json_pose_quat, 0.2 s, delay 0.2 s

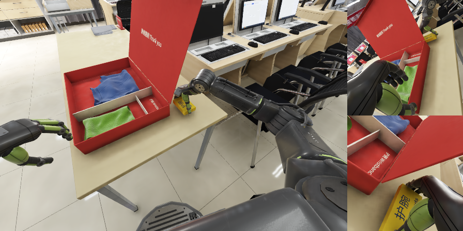R 564 -201 44, 0 1 -100, 97 26 0, 96, tips 15 -17 121, 21 107 124, 4 107 124, -12 105 121, -28 102 104. L 341 225 203, 20 -16 -97, -73 63 -26, 50, tips 15 -14 124, 21 -79 126, 4 -79 125, -13 -80 122, -27 -82 109. Base. Head -16 49. Camera 97 -21 521, 63 -18 -75, -28 -96 0
{"right": {"position": [0.564, -0.201, 0.044], "rotation": [0.003, -0.608, -0.794, -0.001], "gripper": 0.096, "thumb": [0.015, -0.017, 0.121], "index": [0.021, 0.107, 0.124], "middle": [0.004, 0.107, 0.124], "ring": [-0.012, 0.105, 0.121], "little": [-0.028, 0.102, 0.104]}, "left": {"position": [0.341, 0.225, 0.203], "rotation": [0.059, -0.412, 0.902, -0.118], "gripper": 0.050, "thumb": [0.015, -0.014, 0.124], "index": [0.021, -0.079, 0.126], "middle": [0.004, -0.079, 0.125], "ring": [-0.013, -0.080, 0.122], "little": [-0.027, -0.082, 0.109]}, "base": [0.000, 0.000, 0.000], "head": [-0.279, 0.849]}

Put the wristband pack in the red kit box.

{"right": {"position": [0.550, -0.204, 0.046], "gripper": 0.095, "thumb": [0.014, -0.006, 0.125], "index": [0.021, 0.104, 0.125], "ring": [-0.012, 0.103, 0.121]}, "left": {"rotation": [0.060, -0.412, 0.902, -0.118], "little": [-0.028, -0.083, 0.109]}}
